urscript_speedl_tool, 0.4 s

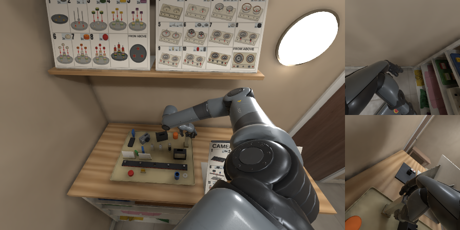R 93 655 537, 0 100 0, 100 0 -6, 40, tips 17 19 124, 26 75 125, 6 75 125, -13 40 67. L -358 929 -129, 41 60 69, 81 -59 3, 96, tips 17 13 122, 29 -106 123, 6 -107 125, -18 -107 121. Base. Head -40 42. Camera 1654, 0 67 74, 100 0 0

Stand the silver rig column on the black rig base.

speedl(in_tool([0.000, 0.000, 0.000, 0.00, 0.00, 0.00]), a=5) # right
rq_move(189) # right
set_thumb([0.000, 0.015, 0.000]) # right
set_index([-0.003, -0.020, 0.000]) # right
set_middle([0.000, -0.017, 0.000]) # right
set_ring([0.000, 0.000, 0.000]) # right
speedl(in_tool([0.000, 0.000, 0.000, 0.00, 0.00, 0.00]), a=5) # left
rq_move(0) # left
set_thumb([0.000, 0.000, 0.000]) # left
set_index([0.000, 0.000, 0.000]) # left
set_middle([0.000, 0.000, 0.000]) # left
set_ring([0.000, 0.000, 0.000]) # left
set_base([0.000, 0.000, 0.000])
set_head([0.00, 0.00])
